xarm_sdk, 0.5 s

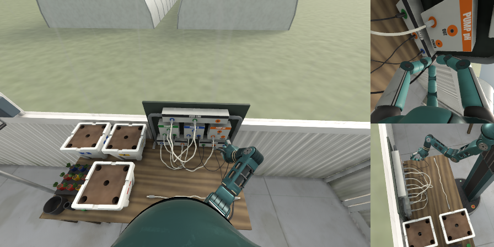R 510 -304 991, 78 -17 -61, 25 -81 54, 12, tips 0 -11 154, 17 10 152, -12 7 152. Base. Camera 109 -8 1676, 67 -7 -74, -10 -100 0
arm.set_servo_cartesian([510.0, -304.5, 991.2, 138.4, -35.9, 44.4])
arm.set_gripper_position(70)
arm.move_thumb(0.0, -10.8, 153.9)
arm.move_index(16.5, 9.6, 152.2)
arm.move_middle(-11.6, 6.7, 151.6)
base.move(0.0, 0.0, 0.0)

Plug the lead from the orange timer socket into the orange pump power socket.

arm.set_servo_cartesian([509.9, -304.6, 979.9, 138.4, -35.9, 44.4])
arm.set_gripper_position(0)
arm.move_thumb(-1.0, -2.1, 150.0)
arm.move_index(16.7, 10.0, 152.3)
arm.move_middle(1.4, -0.3, 143.7)
base.move(0.2, 0.0, 0.0)
